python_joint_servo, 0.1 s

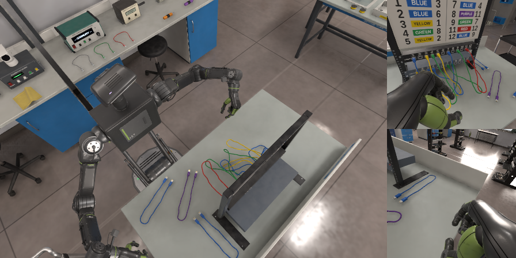R joints 30 43 0 85 72 -83 -2, 523 -348 159, -10 43 -90, 98 21 -1, 14, tips 17 27 107, 17 67 108, 6 43 74, -10 40 66, -22 39 59. L joints -27 65 54 103 114 -86 5, 332 421 284, -11 -63 -77, -99 17 1, 14, tips 15 -26 124, 15 -67 126, 7 -44 74, -10 -40 66, -21 -39 60. Torso joints 449. Base. Camera 752 -131 1322, -40 30 -87, 68 73 -6
right.servo_j([0.519, 0.750, -0.004, 1.476, 1.251, -1.453, -0.034])
right.gripper.move(0.014)
right.move_thumb(0.017, 0.027, 0.107)
right.move_index(0.017, 0.067, 0.108)
right.move_middle(0.006, 0.043, 0.074)
right.move_ring(-0.010, 0.040, 0.066)
right.move_little(-0.022, 0.039, 0.059)
left.servo_j([-0.466, 1.129, 0.948, 1.796, 1.985, -1.503, 0.089])
left.gripper.move(0.014)
left.move_thumb(0.015, -0.026, 0.124)
left.move_index(0.015, -0.067, 0.126)
left.move_middle(0.007, -0.044, 0.074)
left.move_ring(-0.010, -0.040, 0.066)
left.move_little(-0.021, -0.039, 0.060)
torso.move(0.449)
base.move(0.000, 0.000, 0.000)

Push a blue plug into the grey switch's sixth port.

right.servo_j([0.559, 0.745, -0.041, 1.402, 1.314, -1.502, -0.205])
right.move_thumb(0.017, 0.026, 0.107)
right.move_index(0.017, 0.068, 0.108)
right.move_middle(0.006, 0.044, 0.074)
right.move_little(-0.021, 0.039, 0.060)
left.move_middle(0.007, -0.044, 0.075)
left.move_ring(-0.010, -0.040, 0.065)
